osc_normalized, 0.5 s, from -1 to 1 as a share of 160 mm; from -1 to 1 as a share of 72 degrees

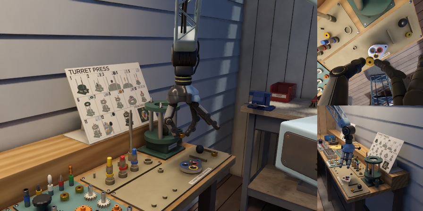R 705 57 155, -1 -1 -100, -21 -98 1, 22, tips 0 -24 177, 30 126 155, 0 21 179, -30 126 156. Camera -99 604 488, 85 -47 -24, -48 -88 2

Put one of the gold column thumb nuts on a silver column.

[0.502, -0.242, 0.413, -0.006, 0.000, 0.396, 0.91, 0.000, 0.000, 0.000, 0.000, 0.000, 0.000, 0.000, 0.000, 0.000, 0.000, 0.000, 0.000]
